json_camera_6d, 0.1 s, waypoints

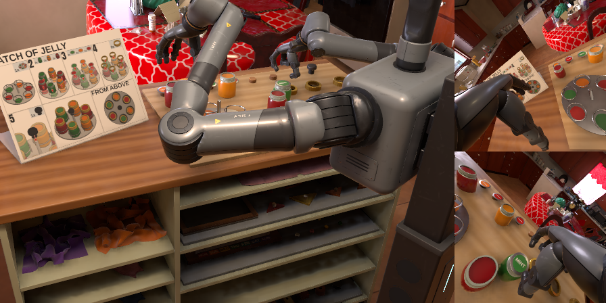R 193 -260 1796, -4 83 55, -56 -47 68, 34, tips 17 12 111, 27 81 113, 6 44 67, -13 41 60. L -114 -230 1423, -4 84 54, 69 42 -59, 96, tips 17 13 122, 29 -106 123, 6 -107 125, -18 -107 121. Base. Camera 870, 4 -84 -54
{"right": {"position": [0.193, -0.260, 1.796], "rotation": [-0.825, 0.283, -0.489, -0.563, -0.472, 0.678], "gripper": 0.034, "thumb": [0.017, 0.012, 0.111], "index": [0.027, 0.081, 0.113], "middle": [0.006, 0.044, 0.067], "ring": [-0.013, 0.041, 0.060]}, "left": {"position": [-0.114, -0.230, 1.423], "rotation": [0.722, -0.349, 0.598, 0.691, 0.417, -0.591], "gripper": 0.096, "thumb": [0.017, 0.013, 0.122], "index": [0.029, -0.106, 0.123], "middle": [0.006, -0.107, 0.125], "ring": [-0.018, -0.107, 0.121]}, "base": [0.000, 0.000, 0.000]}

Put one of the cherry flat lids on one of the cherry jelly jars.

{"right": {"position": [0.194, -0.271, 1.789], "rotation": [-0.822, 0.291, -0.489, -0.568, -0.472, 0.675], "gripper": 0.036, "thumb": [0.017, 0.011, 0.113], "index": [0.027, 0.083, 0.115], "middle": [0.006, 0.044, 0.073], "ring": [-0.013, 0.040, 0.066]}, "left": {"position": [-0.114, -0.230, 1.423], "rotation": [0.722, -0.349, 0.598, 0.691, 0.417, -0.591], "gripper": 0.096, "thumb": [0.017, 0.013, 0.122], "index": [0.029, -0.106, 0.123], "middle": [0.006, -0.107, 0.125], "ring": [-0.018, -0.107, 0.121]}, "base": [0.000, 0.000, 0.000]}
